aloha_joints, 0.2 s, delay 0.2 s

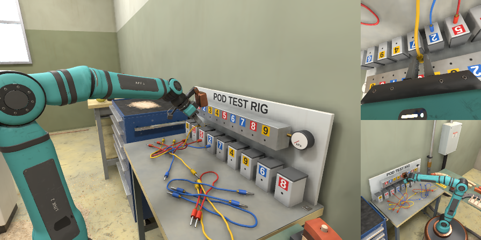R joints -5 -11 111 -29 49 47, 660 -30 189, 56 -32 -76, 49 87 -1, 14. Camera -59 -607 479, 68 68 -28, 70 -71 -2
[-0.088, -0.201, 1.945, -0.509, 0.856, 0.826, 0.13]

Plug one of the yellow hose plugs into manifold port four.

[-0.046, -0.146, 1.884, -0.375, 0.779, 0.584, 0.00]
